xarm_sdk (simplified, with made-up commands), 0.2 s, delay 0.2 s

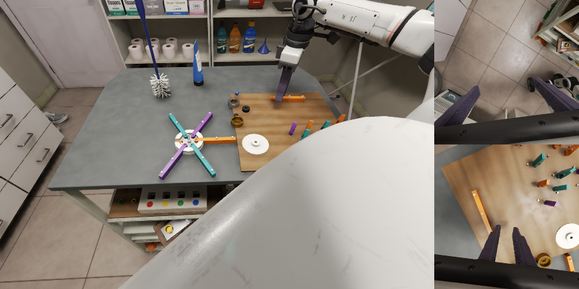R 389 -582 73, 0 1 -100, -35 94 1, 28. L 388 483 222, 0 0 -100, 0 -100 0, 128. Base. Head -42 50. Camera 127 -52 469, 47 -43 -77, -67 -74 0
right.set_servo_cartesian([388.9, -582.1, 73.0, 179.4, 0.2, -159.3])
right.set_gripper_position(187)
left.set_servo_cartesian([388.2, 483.3, 222.2, 180.0, 0.0, 0.0])
left.set_gripper_position(850)
base.move(0.0, 0.0, 0.0)
head.move(-42.2, 50.3)

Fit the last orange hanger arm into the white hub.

right.set_servo_cartesian([375.8, -662.0, 60.5, 180.1, 0.2, -140.1])
left.set_servo_cartesian([388.4, 483.4, 222.1, 180.0, 0.0, 0.0])
base.move(-0.2, 0.0, 0.0)
head.move(-42.1, 50.3)
